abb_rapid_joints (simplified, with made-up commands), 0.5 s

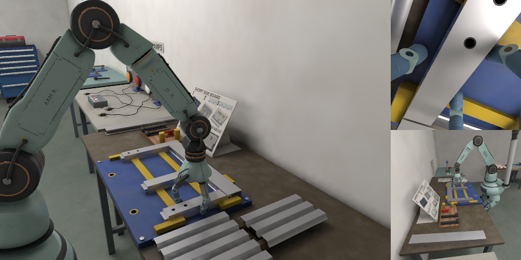R joints 23 20 115 6 36 -103, 370 -175 816, -2 -1 -100, 25 97 -1, 69, tips 0 -43 147, 36 22 147, -36 22 146. Torso joints 181. Base. Camera -140 -718 1347, 64 68 -37, 72 -69 -1
MoveAbsJ [23.4,20.2,115.4,5.7,35.5,-103.2], v10, fine, tool0;
g_MoveTo 68.9;
Set_thumb [0.0,-43.0,146.7];
Set_index [36.3,21.7,146.5];
Set_middle [-36.3,21.5,146.4];
Set_torso [181.1];
Set_base [0.0,0.0,0.0];

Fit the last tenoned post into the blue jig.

MoveAbsJ [27.0,8.4,126.8,8.3,36.3,-124.5], v200, fine, tool0;
g_MoveTo 53.1;
Set_thumb [0.0,-34.0,146.8];
Set_index [29.4,16.7,146.6];
Set_middle [-29.5,16.6,146.5];
Set_base [0.1,0.0,0.0];
